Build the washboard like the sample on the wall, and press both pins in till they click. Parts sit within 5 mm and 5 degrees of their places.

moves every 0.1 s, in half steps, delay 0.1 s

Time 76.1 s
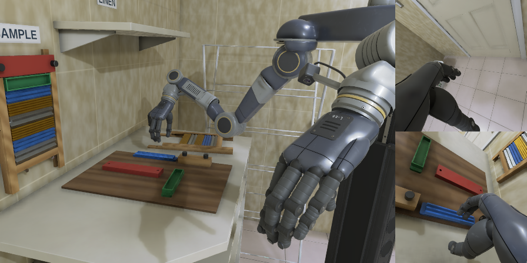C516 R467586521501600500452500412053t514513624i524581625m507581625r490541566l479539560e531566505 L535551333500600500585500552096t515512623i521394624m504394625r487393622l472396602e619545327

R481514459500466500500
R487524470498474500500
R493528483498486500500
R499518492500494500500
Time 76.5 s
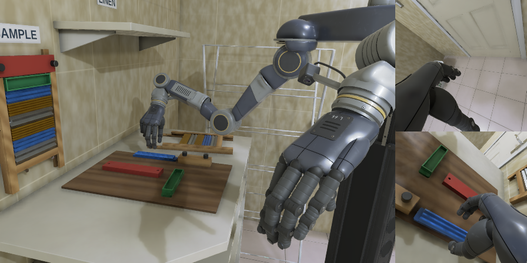C516 R463590512501600500475500403053t514513624i524581625m507581625r490541566l479539560e527563504 L535551333500600500585500552096t515512623i521394624m504394625r487393622l472396602e619545327

hold
hold
R502498500
R502500500t501505500i500496500m500496500
R502510500t501506500i500495500m500495500
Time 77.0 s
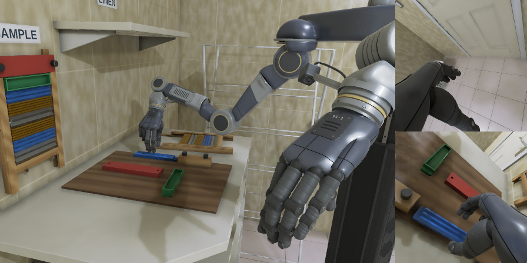C516 R462592511501600500478500403052t514513624i524580625m507581625r490541566l479539560e527563504 L535551333500600500585500552096t515512623i521394624m504394625r487393622l472396602e619545327

R504520499500500502500i500495500m500495500
R504528499t500504500i500495500m500495500
R502528500t500504500i500495500m500495500
R502522500t500504500i500495500m500495500
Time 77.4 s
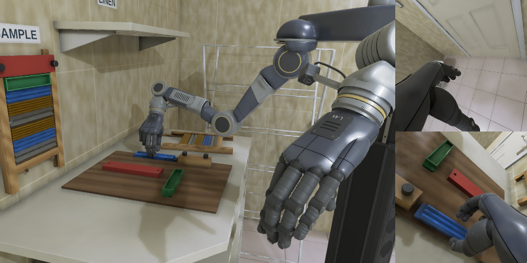C516 R462598511500600500478500403039t515520624i524574625m507574625r490541566l479539560e528565503 L535551333500600500585500552096t515512623i521394624m504394625r487393622l472396602e619545327

R502512500t500504500i500495500m500495500
R502504500t500504500i500495500m500495500
Rt500504500i500495500m500495500
Rt500501500i499500500m500499500
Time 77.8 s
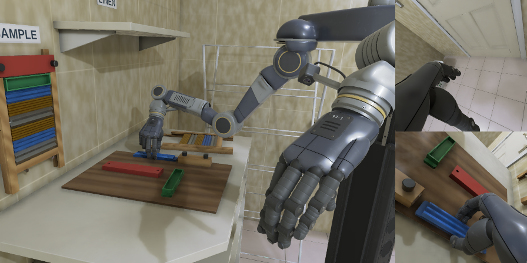C516 R462600511500600500478500403029t515523625i524568625m507568626r490541566l479539560e529565503 L535551333500600500585500552096t515512623i521394624m504394625r487393622l472396602e619545327

Rt500507498i499498499m500497498r500500499l500500499
Rt501514496i499495498m499494497r500500497l500500497
Rt501518495i499492498m499492497l501500497
Rt501516496r500500497
Ri499492498r500500497l501501498
